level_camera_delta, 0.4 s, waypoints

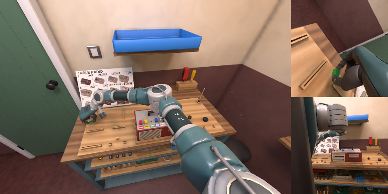R -346 553 418, -14 98 16, -91 -7 -41, 8, tips 15 29 124, 16 60 126, 6 44 68, -10 40 61, -21 40 55. Base. Head -31 40. Camera 636, 0 64 77, 100 0 0

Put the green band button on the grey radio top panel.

R561424492500544501492t501511498i501489497m500500495r499501496l500501498 B500500500
